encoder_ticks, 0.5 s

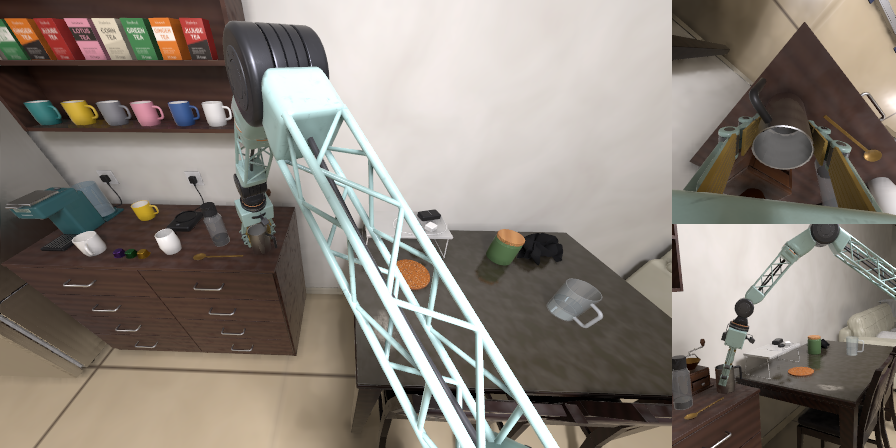R joints -36 50 88 -1 24 1, 825 583 195, 27 19 -95, -59 81 0, 85. Torso joints 146. Base. Camera 67 213 859, 80 2 -61, 3 -100 0
1635,2612,3047,2041,2316,2056,85,146,0,0,2048

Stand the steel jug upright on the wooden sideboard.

1634,2612,3048,2040,2315,2057,125,146,0,0,2048
